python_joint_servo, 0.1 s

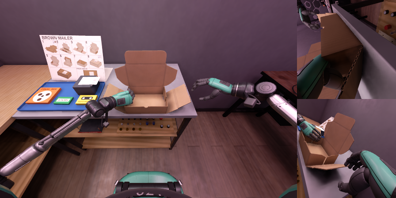R joints 7 61 -1 106 113 -47 -47, 496 -257 915, 21 47 -86, 64 60 49, 47, tips 15 17 124, 21 79 125, 4 79 125, -13 80 122, -27 82 109. L joints 22 47 -37 112 42 -23 -70, 553 121 843, 89 1 -45, -1 100 1, 0, tips 16 -37 124, 21 -50 124, 4 -51 124, -12 -51 122, -28 -50 110. Torso joints 235. Base. Head 0 41. Camera 140 -1 1284, 66 0 -75, 0 -100 0
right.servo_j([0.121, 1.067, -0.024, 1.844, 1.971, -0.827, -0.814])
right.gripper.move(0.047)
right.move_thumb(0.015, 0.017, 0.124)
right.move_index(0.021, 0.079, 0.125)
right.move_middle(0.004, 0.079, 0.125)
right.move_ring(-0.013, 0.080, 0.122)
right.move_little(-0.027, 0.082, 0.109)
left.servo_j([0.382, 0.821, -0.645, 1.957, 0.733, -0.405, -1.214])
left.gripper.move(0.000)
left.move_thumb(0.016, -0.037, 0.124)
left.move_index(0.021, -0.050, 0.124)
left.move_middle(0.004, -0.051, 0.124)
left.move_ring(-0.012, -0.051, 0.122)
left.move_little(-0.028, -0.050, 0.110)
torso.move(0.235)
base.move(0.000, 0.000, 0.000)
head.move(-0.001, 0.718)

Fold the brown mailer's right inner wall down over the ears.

right.servo_j([0.323, 1.121, -0.191, 1.843, 1.839, -0.764, -0.492])
right.gripper.move(0.050)
right.move_thumb(0.015, 0.014, 0.124)
right.move_index(0.021, 0.079, 0.126)
right.move_middle(0.004, 0.080, 0.125)
right.move_little(-0.027, 0.082, 0.110)
left.servo_j([0.377, 0.820, -0.651, 1.944, 0.728, -0.376, -1.227])
left.move_thumb(0.018, -0.055, 0.116)
left.move_index(0.020, -0.039, 0.119)
left.move_middle(0.004, -0.047, 0.122)
left.move_ring(-0.012, -0.049, 0.121)
